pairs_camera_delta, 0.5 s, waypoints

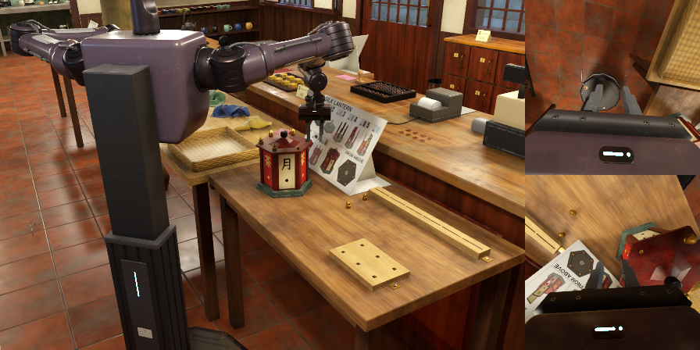R 186 -131 1745, 3 91 41, -99 -3 15, 32. L -516 -233 1842, 4 91 41, 83 -26 49, 36. Base. Camera 826, -4 -91 -41

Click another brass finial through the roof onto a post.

R: position x=+100 y=+170 z=-46 rotation rx=-0.1 ry=+0.0 rz=+0.0 | L: position x=+0 y=+0 z=+0 rotation rx=+0.0 ry=+0.0 rz=+0.1 | base forward=+0 left=+0 turn_left=+0.0
